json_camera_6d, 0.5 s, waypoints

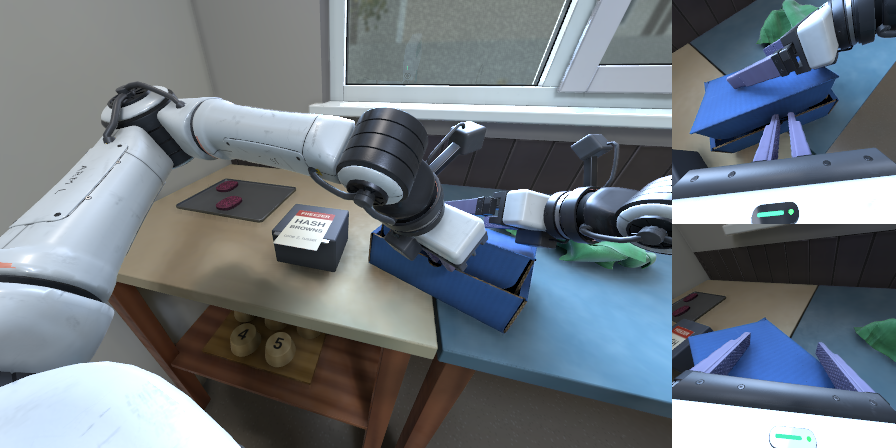R 262 -16 471, -24 -3 97, 95 18 24, 123. L 178 56 378, 54 43 72, 57 44 -69, 16. Base. Head 34 33. Camera 351, 0 -84 -54
{"right": {"position": [0.262, -0.016, 0.471], "rotation": [0.180, -0.983, 0.018, 0.955, 0.179, 0.238], "gripper": 0.123}, "left": {"position": [0.178, 0.056, 0.378], "rotation": [0.613, -0.790, 0.004, 0.573, 0.441, -0.691], "gripper": 0.016}, "base": [0.000, 0.000, 0.000], "head": [0.601, 0.570]}

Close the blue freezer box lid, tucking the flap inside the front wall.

{"right": {"position": [0.261, 0.000, 0.477], "rotation": [0.045, -0.991, -0.122, 0.985, 0.023, 0.172], "gripper": 0.123}, "left": {"position": [0.161, 0.051, 0.361], "rotation": [0.609, -0.793, -0.004, 0.573, 0.443, -0.690], "gripper": 0.016}, "base": [0.000, 0.000, 0.000], "head": [0.600, 0.570]}
